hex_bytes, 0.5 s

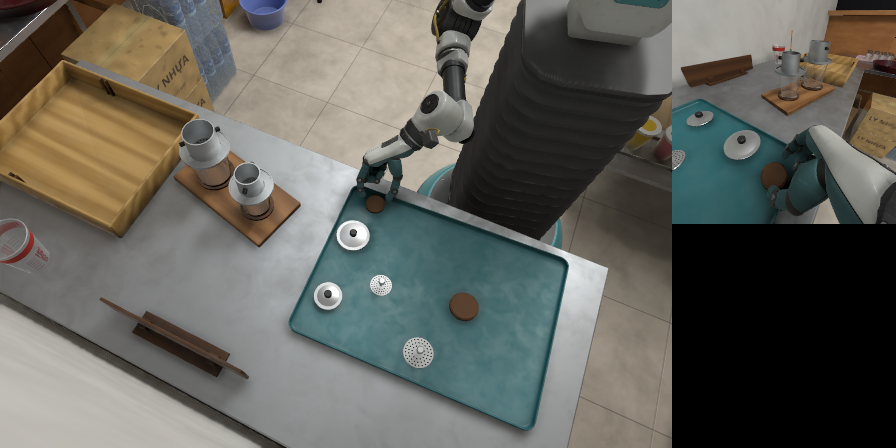R 89 907 539, -9 84 -54, -99 0 15, 27, tips 16 19 124, 16 77 126, 6 44 73, -10 40 65, -21 39 59. Base. Camera 943, 0 89 45, 100 0 0

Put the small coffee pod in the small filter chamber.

7F38038E580080080095F7F975380E7F588780780080080080180380E7FA7FD805800800800
